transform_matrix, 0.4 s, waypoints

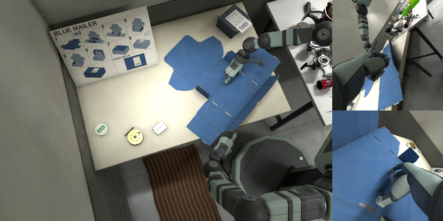R 553 -111 9, -12 2 -99, 22 97 -1, 41, tips 12 2 98, 13 76 99, 5 37 62, -8 34 55. L 403 197 92, 4 -31 -95, -10 95 -31, 0, tips 30 -68 79, 24 -96 100, 5 -33 60, -8 -31 58. Base. Camera 478 509 1291, 18 -22 -96, -80 -60 -1
right matrix: -0.967 0.224 -0.125 0.553 0.224 0.974 0.016 -0.111 0.125 -0.012 -0.992 0.009; gripper: 0.041; thumb: 0.012 0.002 0.098; index: 0.013 0.076 0.099; middle: 0.005 0.037 0.062; ring: -0.008 0.034 0.055
left matrix: -0.994 -0.098 0.039 0.403 -0.105 0.946 -0.308 0.197 -0.007 -0.311 -0.951 0.092; gripper: 0.000; thumb: 0.030 -0.068 0.079; index: 0.024 -0.096 0.100; middle: 0.005 -0.033 0.060; ring: -0.008 -0.031 0.058
base: 0.000 0.000 0.000

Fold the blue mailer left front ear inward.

right matrix: -0.965 0.220 -0.145 0.548 0.222 0.975 0.000 -0.113 0.142 -0.033 -0.989 -0.009; gripper: 0.039; thumb: 0.009 0.003 0.098; index: 0.013 0.075 0.101; middle: 0.005 0.036 0.062; ring: -0.008 0.034 0.056
left matrix: -0.994 -0.099 0.037 0.406 -0.105 0.946 -0.308 0.193 -0.005 -0.310 -0.951 0.067; thumb: 0.028 -0.065 0.079; index: 0.024 -0.093 0.102; middle: 0.005 -0.034 0.053; ring: -0.008 -0.032 0.050
